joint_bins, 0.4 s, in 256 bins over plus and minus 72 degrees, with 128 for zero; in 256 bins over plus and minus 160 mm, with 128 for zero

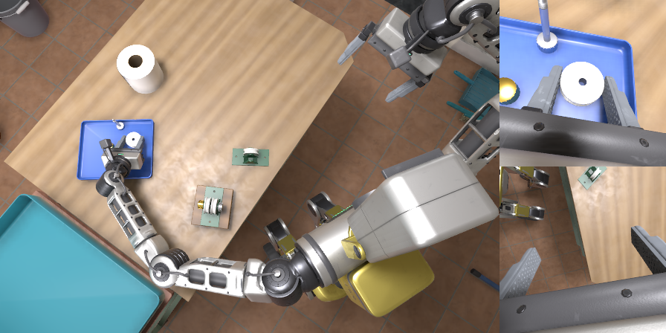R joints 160 30 -108 74 -28 106 -62, 321 -117 468, 10 30 -95, 88 41 22, 110. L joints 59 54 -53 55 -72 50 -52, 640 407 22, 67 -43 -61, -54 -84 0, 49. Torso joints 415. Base. Camera 189 229 1026, 17 -10 -98, -51 -86 0

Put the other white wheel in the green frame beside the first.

128 128 128 128 128 128 128 255 132 132 129 137 127 126 144 90 128 128 128 128
